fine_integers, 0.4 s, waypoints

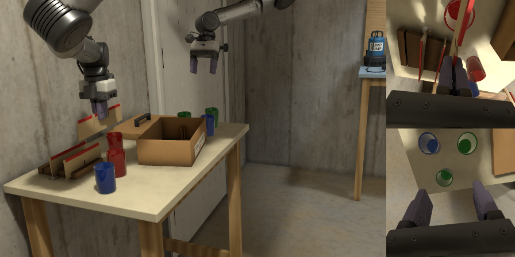R 270 -274 215, 0 31 -95, 100 2 0, 65. L 415 146 147, 0 2 -100, -99 -11 -1, 2. Base. Camera -323 1009 426, 43 -85 -29, -90 -44 -5
26991,-27437,21451,-20249,-20737,-3276,6500,41521,14580,14662,-23320,20783,185,232,0,0,0

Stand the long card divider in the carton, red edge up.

26987,-27426,21447,-20250,-20738,-3281,6500,30335,5498,14499,-24088,19782,533,3,-3,8,-2
